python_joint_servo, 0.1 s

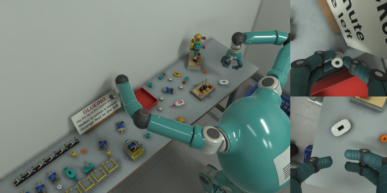R joints 99 104 -52 129 -71 93 -148, 389 -316 120, -1 -1 -100, 93 36 -1, 19, tips 0 -19 130, 12 17 131, -12 17 131. L joints 121 65 -96 64 -73 80 -6, 649 316 34, 1 0 -100, 87 -49 0, 12, tips 0 15 145, 12 -14 146, -12 -15 147. Torso joints 337. Base. Camera -233 862 1475, 47 -38 -80, -65 -76 -3
right.servo_j([1.727, 1.807, -0.915, 2.248, -1.235, 1.623, -2.581])
right.gripper.move(0.019)
right.move_thumb(0.000, -0.019, 0.130)
right.move_index(0.012, 0.017, 0.131)
right.move_middle(-0.012, 0.017, 0.131)
left.servo_j([2.117, 1.135, -1.676, 1.125, -1.279, 1.396, -0.106])
left.gripper.move(0.012)
left.move_thumb(0.000, 0.015, 0.145)
left.move_index(0.012, -0.014, 0.146)
left.move_middle(-0.012, -0.015, 0.147)
torso.move(0.337)
base.move(0.000, 0.000, 0.000)

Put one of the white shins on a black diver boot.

left.servo_j([2.156, 1.144, -1.663, 1.116, -1.273, 1.449, -0.110])
left.gripper.move(0.000)
left.move_thumb(0.000, 0.009, 0.143)
left.move_index(0.012, -0.009, 0.145)
left.move_middle(-0.012, -0.009, 0.145)
